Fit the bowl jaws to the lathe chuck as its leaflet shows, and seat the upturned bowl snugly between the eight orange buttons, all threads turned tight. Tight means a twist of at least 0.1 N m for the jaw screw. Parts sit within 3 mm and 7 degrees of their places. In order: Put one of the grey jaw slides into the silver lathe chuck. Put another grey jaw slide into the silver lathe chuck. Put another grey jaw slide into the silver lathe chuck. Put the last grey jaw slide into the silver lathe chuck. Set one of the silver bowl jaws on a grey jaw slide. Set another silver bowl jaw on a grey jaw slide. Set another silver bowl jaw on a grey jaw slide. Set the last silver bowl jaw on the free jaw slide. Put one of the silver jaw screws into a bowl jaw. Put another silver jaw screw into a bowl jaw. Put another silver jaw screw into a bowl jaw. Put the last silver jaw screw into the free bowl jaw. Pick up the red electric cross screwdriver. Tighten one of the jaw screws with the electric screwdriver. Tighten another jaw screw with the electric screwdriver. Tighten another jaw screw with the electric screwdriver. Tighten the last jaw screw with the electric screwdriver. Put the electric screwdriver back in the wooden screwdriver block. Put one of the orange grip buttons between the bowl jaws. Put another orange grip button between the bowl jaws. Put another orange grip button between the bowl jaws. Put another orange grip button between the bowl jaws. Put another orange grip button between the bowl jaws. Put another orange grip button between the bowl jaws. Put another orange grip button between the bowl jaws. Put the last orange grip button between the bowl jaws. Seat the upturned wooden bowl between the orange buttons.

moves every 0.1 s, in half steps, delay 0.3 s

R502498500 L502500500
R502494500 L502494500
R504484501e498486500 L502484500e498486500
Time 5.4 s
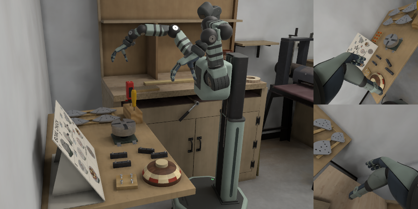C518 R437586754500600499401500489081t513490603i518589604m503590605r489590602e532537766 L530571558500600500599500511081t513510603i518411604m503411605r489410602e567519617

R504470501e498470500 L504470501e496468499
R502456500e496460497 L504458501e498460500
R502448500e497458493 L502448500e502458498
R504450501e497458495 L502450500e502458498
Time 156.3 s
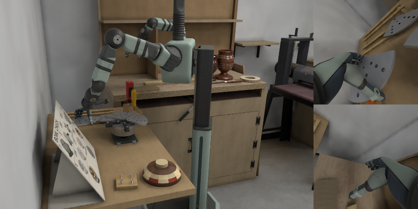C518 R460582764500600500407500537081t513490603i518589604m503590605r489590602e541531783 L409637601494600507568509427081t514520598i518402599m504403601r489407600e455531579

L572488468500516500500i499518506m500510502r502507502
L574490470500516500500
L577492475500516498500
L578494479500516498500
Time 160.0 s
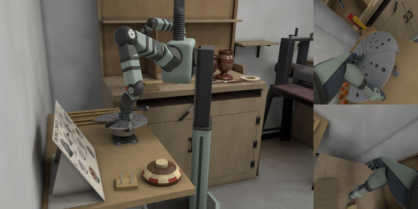C518 R459582764500600500407500537081t513490603i518589604m503590605r489590602e541531783 L464636582498599510532510406081t515520598i518402599m504402601r489406600e467528564

L502494500
L502492500
L502492500t497486505r502503501
L502492500
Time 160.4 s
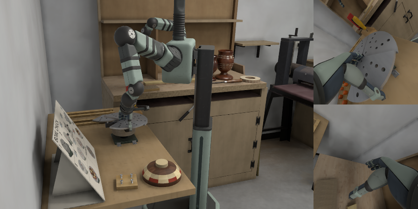C518 R460581764500600500407500537081t513490603i518589604m503590605r489590602e541531783 L464636582498600510532510406081t515520598i518402599m504402601r489406600e467528564

hold
hold
hold
hold
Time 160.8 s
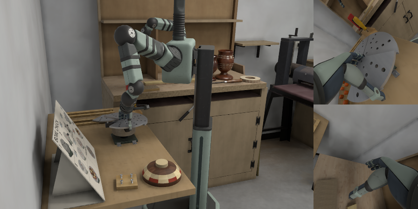C518 R460581764500600500407500537081t513490603i518589604m503590605r489590602e541531783 L464635582498600510532510406081t514520598i518402599m504402601r489406600e467527565

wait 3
L502498498
L503500496498500498500t499486505i498515505m499508502r502504501
L505504497499500496500
L504506499
L502506500
L502506500
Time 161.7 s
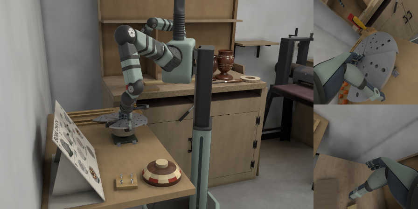C518 R460581764500600500407500537081t513490603i518589604m503590605r489590602e541531783 L464636582500600509532509406081t513520598i518402599m504402601r489406600e467528565

L502506500
L502506500
L502504500
hold
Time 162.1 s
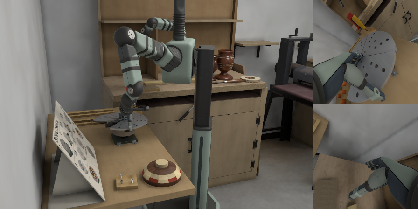C518 R460581764500600500407500537081t513490603i518589604m503590605r489590602e541531783 L464637582500600509532509406081t514520598i518402599m504402601r489406600e467529564

hold
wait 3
L502498500
hold
hold
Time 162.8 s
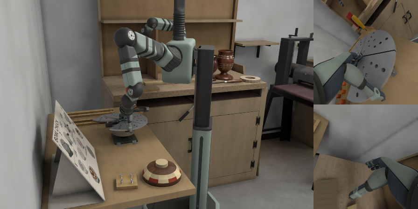C518 R460581764500600500407500537081t513490603i518589604m503590605r489590602e541531783 L464638582500600510532509406081t514520598i518402599m504402601r489406600e467530563

hold
L502498500
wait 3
Lt502489504i499512504m499507501r502502501
Lt499496502i500504502m500502501r501501500
Lt499500500i500499500m500499500r500499500
Lt498501500
Lt499501499i500500499m500500499r500499499
Lt498501499i500500499m500500499
Lt500502498i500498498m500498498r501497498
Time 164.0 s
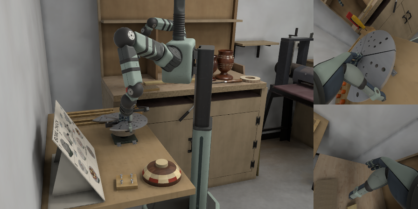C518 R460581764500600500407500537081t513490603i518589604m503590605r489590602e541531783 L464638582500600509532509406081t515521598i518399598m504401601r489405600e467530563

Lt500506495i500494495m500493494r501492494
Lt496509491i500492494m500490491r501489492
Lt497508489i500492494m500491492r500488491
L502500500t498504494
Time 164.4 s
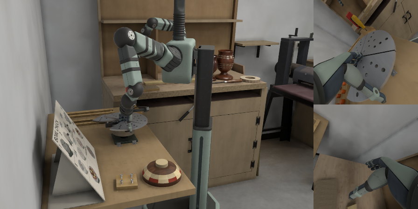C518 R460581764500600500407500537081t513490603i518589604m503590605r489590602e541531783 L464638582500600509532509406081t514523596i518398597m504399599r489403598e467530564

Lt501501499i500498498
hold
hold
L502496500
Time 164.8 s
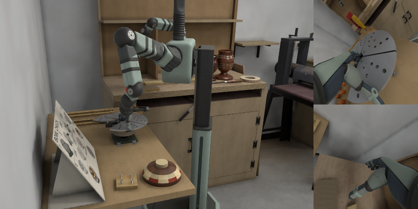C518 R460582764500600500407500537081t513490603i518589604m503590605r489590602e541531783 L464638582500600509532509406081t511531588i518390590m504389591r489390589e467529564

L502492500
L502482500
L500472500
L491462502500494500500
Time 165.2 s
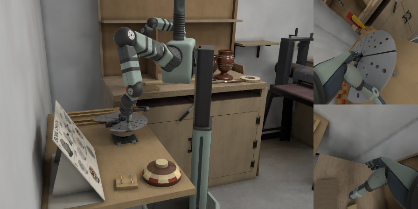C518 R460581764500600500407500537081t513490603i518589604m503590605r489590602e541531783 L464638582500600509532509406081t513531588i518390590m504389590r489389588e467529564

L478452506500484500500
L463444509498474500500
L451438512496464499500
L440434514496456499500
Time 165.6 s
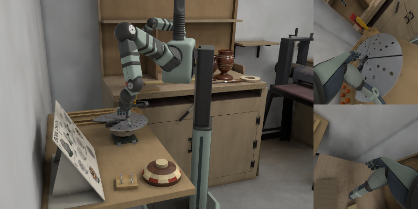C518 R460581764500600500407500537081t513490603i518589604m503590605r489590602e541531783 L462629582499600509537509408081t513531588i518390590m504389590r489389588e468522568

L433430517496450499500
L431428518496446499500
L435426519496446499500
L439426520496446499500
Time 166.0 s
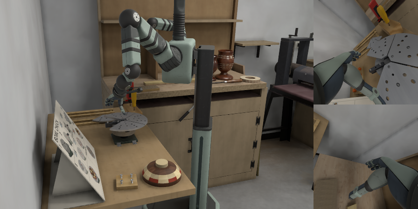C518 R460582764500600500407500537081t513490603i518589604m503590605r489590602e541531783 L450617585498600506561506421081t513531588i518390590m504389590r489389588e472511576

L445428519496446497500
L449428518498448498500
L456430517498450500500
L466440516498456500500
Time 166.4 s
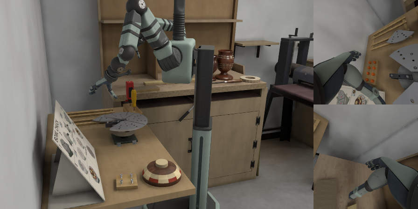C518 R460582764500600500407500537081t513490603i518589604m503590605r489590602e541531783 L434598590498600502590502457081t513531588i518390590m504389590r489389588e479496601

L473452511500464498500
L482468507500474498500
L489480502500484500500
L498490500500492500500
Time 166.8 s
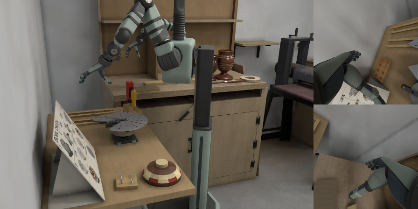C518 R460582764500600500407500537081t513490603i518589604m503590605r489590602e541531783 L426586594499600500599501486081t513531588i518390590m504389590r489389588e485493619

hold
L503500496
hold
hold
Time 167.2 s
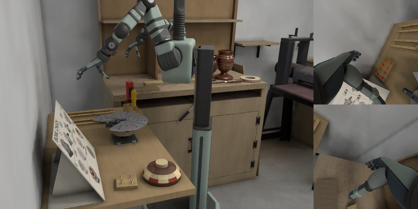C518 R460582764500600500407500537081t513490603i518589604m503590605r489590602e541531783 L424582595500600500600500497081t513531588i518390590m504389590r489389588e488493627

hold
L501500496
L501502494
hold
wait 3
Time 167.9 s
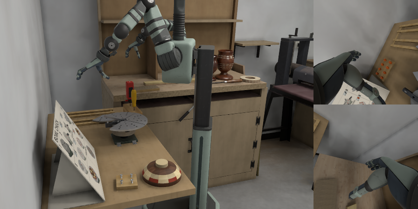C518 R460582764500600500407500537081t513490603i518589604m503590605r489590602e541531783 L424583594500600500600500497081t513531588i518390590m504389590r489389588e488493627

B500500506
B500500516
B500500527
B500500538
B500501548
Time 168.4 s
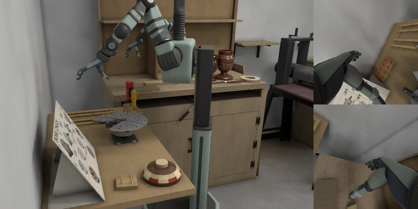C518 R459582764500600500407500536081t513490603i518589604m503590605r489590602e540531783 L424583594500600500600500498081t513531588i518390590m504389590r489389588e488493626

B500501556
B500501563
B500500569
B500500573
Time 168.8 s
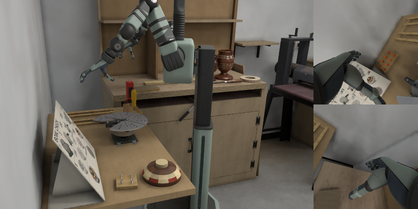C518 R448582753500600500403500525081t513490603i518589604m503590605r489590602e526531781 L432583580500600500600500509081t513531588i518390590m504389590r489389588e492493620

B500501575
B500501576
B500501575
B500501573
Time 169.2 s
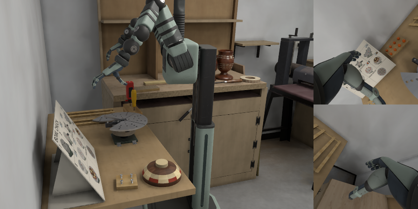C518 R428582727500600500400500502081t513490603i518589604m503590605r489590602e494531771 L454583556500600500595500533081t513531588i518390590m504389590r489389588e504493607

B500501568
B500500562
B500500554
B499500545
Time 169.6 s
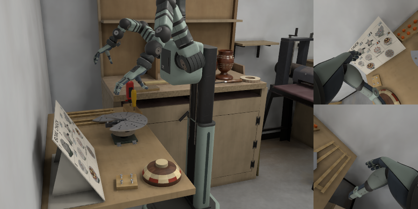C518 R415582698500600500402500479081t513490603i518589604m503590605r489590602e470531757 L480583537500600500585500553081t513531588i518390590m504389590r489389588e516493599

B499500536
B500500525
B501501513
hold
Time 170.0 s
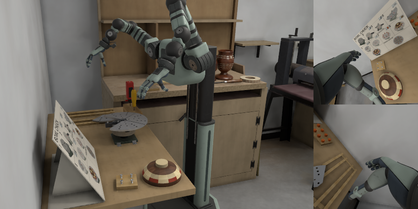C518 R411582677500600500407500464081t513490603i518589604m503590605r489590602e456531745 L500583529500600500575500566081t513531588i518390590m504389590r489389588e525493596

hold
hold
L504498503
hold
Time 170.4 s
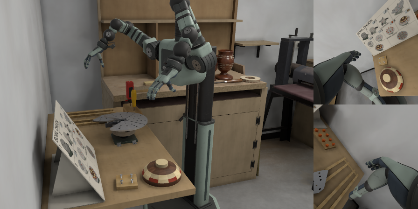C518 R410582672500600500408500460081t513490603i518589604m503590605r489590602e454531743 L505583527500600500573500569081t513531588i518390590m504389590r489389588e527493595

hold
hold
R505508497500494500500
R507520493500486502500e492530509
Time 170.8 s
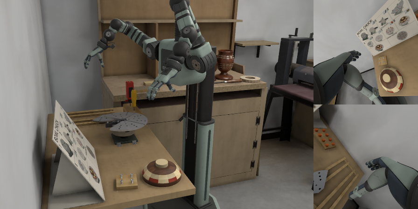C518 R410582673500600500408500460081t513490603i518589604m503590605r489590602e454531743 L505582527500600500573500569081t513531588i518390590m504389590r489389588e527493595

R508538489500474502500e485558513
R511556484500464502500e486574518
R516572481498454502500e496586522
R519584479498444502500
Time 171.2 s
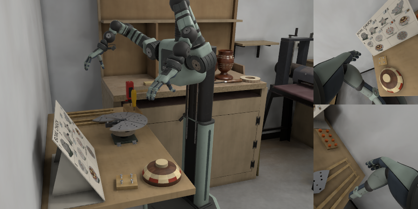C518 R411585671499600500412499453081t513490603i518589604m503590605r489590602e454534744 L505583527500600500573500569081t513531588i518390590m504389590r489389588e527493595

R522588480498440502500
R524590481498440502500
R526592483496440501500
R528592485496440501500
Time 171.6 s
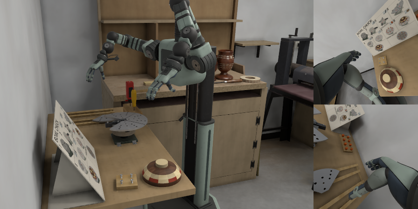C518 R414605666498600498440497420081t513490603i518589604m503590605r489590602e453555749 L504582527500600500573500569081t513531588i518390590m504389590r489389588e527493595

R527592487496438501500
R526590491496440501500
R528588493496442501500
R526582495496446499500
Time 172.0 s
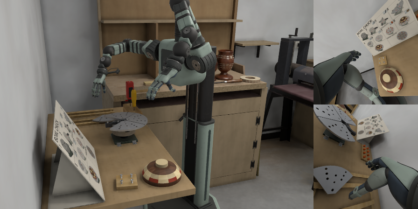C518 R419623663499600495476495403081t513490603i518589604m503590605r489590602e454559750 L505582527500600500573500569081t513531588i518390590m504389590r489389588e527493595

R521574496496458499500
R517562497498470500500
R512546500498482500500
R508530500498492500500
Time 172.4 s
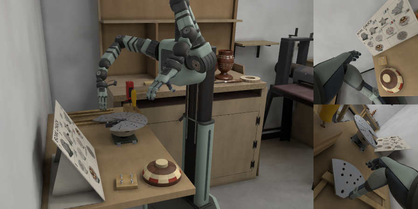C518 R424642662502600492518492402081t513490603i518589604m503590605r489590602e444552739 L504583527500600500573500569081t513531588i518390590m504389590r489389588e527493595

R504516499
R502508500
R502504500
hold
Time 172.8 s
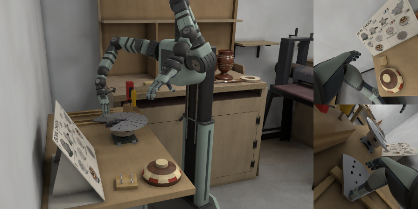C518 R426652662503600491530491405081t513490603i518589604m503590605r489590602e437554730 L504583527500600500573500569081t513531588i518390590m504389590r489389588e527493596

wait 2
Rt500499500i500501500
Rt500494498i500507497m500504498r500502499
Rt498487493i500514492m500511494r500508496
Rt499483489i500519487m500517489r500513492
Rt500485489m500516488r500514491
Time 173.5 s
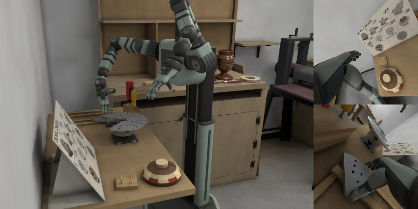C518 R426653662503600491529491405081t512489603i518589604m503590605r489590602e437555730 L504583527500600500573500569081t513531588i518390590m504389590r489389588e527493595

Rt501491491i500510491r500513490
Ri500504495m500506495r500509492
hold
hold
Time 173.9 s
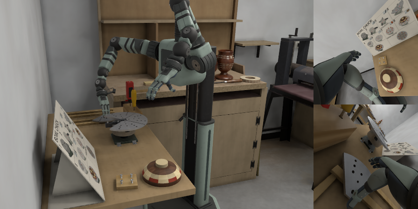C518 R426653662503600491529491405081t511473594i518606594m503605596r489602595e437555730 L504583527500600500573500569081t513531588i518390590m504389590r489389588e527493595

R502506498
R504514501500498500500
R504524501
R502532500502500502500
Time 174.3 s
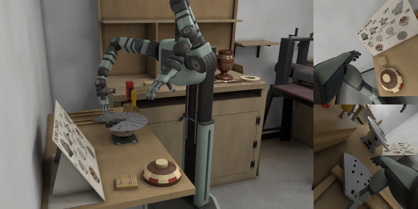C518 R426653662503600491529491405081t512469589i518610590m503611591r489610588e437555730 L504583527500600500573500569081t513531588i518390590m504389590r489389588e527493595

R502528500
R502518500
hold
Rt501500500
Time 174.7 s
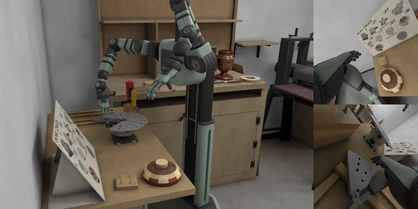C518 R426658663503600492530492405081t512469589i518610589m503611591r489611587e435557727 L504583527500600500573500569081t513531588i518390590m504389590r489389588e527493595

hold
Rt500500501i500497503m500496503r500497503
Ri500493506m500493506r500493506
Ri500490508m500490508r500490508
Ri500489508m500489508r500489508
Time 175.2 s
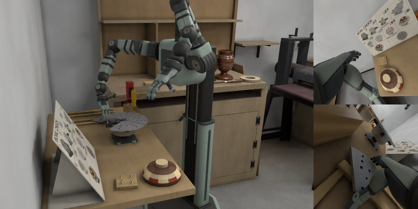C518 R426661663502600492530492405081t513469588i518610589m503611591r489611587e434558726 L504583527500600500573500569081t513531588i518390590m504389590r489389588e527493595

Ri500501499m500489507r500489508
R504502503500500500500t500504502i500498500m500500499r501500500
Rt500509507i500495502m500500498r500498500
Rt499515510i500490505m500498499
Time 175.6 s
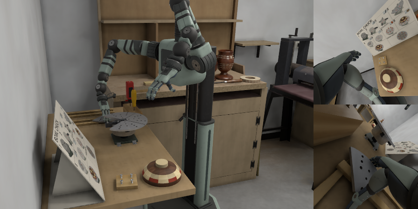C518 R426661662502600492530492405081t512469589i518604596m503603598r489602595e434558726 L505583527500600500573500569081t513531588i518390590m504389590r489389588e527493595

Rt500515510m500495501
Rt499515508i499488505m501493502r501498501
Rt499514507i499487506m501491503r501498501
R502502502i500486506m501491503r501497501
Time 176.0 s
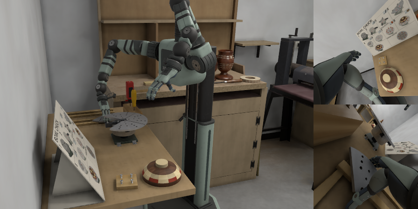C518 R426661662502600492530491405081t513473593i518602596m503602598r489601595e434558726 L505583527500600500573500569081t513531588i518390590m504389590r489389588e527493595

Rt498511505i500486506
Rt498509504r501497501
hold
hold
hold
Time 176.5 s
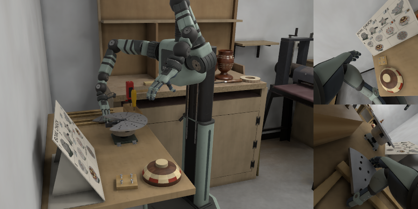C518 R426660662502600492530492405081t513478596i518600597m503599599r490599596e434558726 L505583527500600500573500569081t513531588i518390590m504389590r489389588e527493595

hold
Ri499487505m500492502r500498501
hold
Rt498505502
hold
hold
Rt499503502i499486506r500497502
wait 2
Rr500495502
hold
R501504504
R501498504
R501494504
R502488502
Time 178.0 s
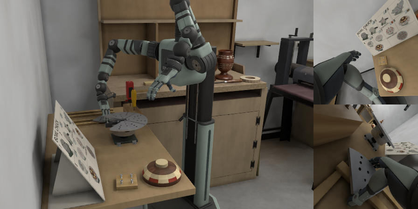C518 R426660662502600492531491405081t513479598i518599598m503599600r489598597e434558726 L505583527500600500573500569081t513531588i518390590m504389590r489389588e527493595

R502480500
R503472495500502500500
R501468486500508500500t497505501i499486504m501492502r501496502
R499462473500514500500
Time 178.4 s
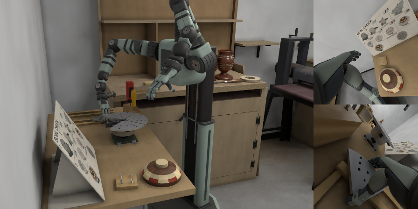C518 R425659663502600492530492405081t514479598i518598599m503598600r489597598e435557726 L504583527500600500573500569081t513531588i518390590m504389590r489389588e527493595

R498456461500518502500
R496452452500524502500t497504501m501491502r501494502
R495450444500530500500i500485505
R498446440500532500500e495486487
